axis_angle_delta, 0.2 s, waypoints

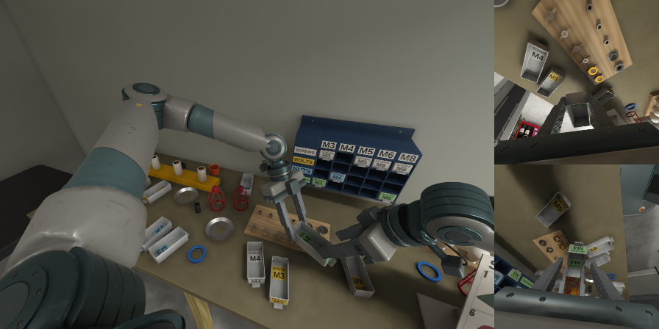R 488 71 191, 11 49 -87, -97 22 0, 68. L 511 173 142, -11 -49 -87, 97 -22 0, 51. Base. Head 38 34. Camera 125 56 628, 65 52 -56, 62 -78 0

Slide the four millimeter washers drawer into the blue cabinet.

right position: 0.1 -0.2 -0.1
left position: 0.1 -0.2 0.0; gripper: 4.0
base: 0.0 0.0 0.0
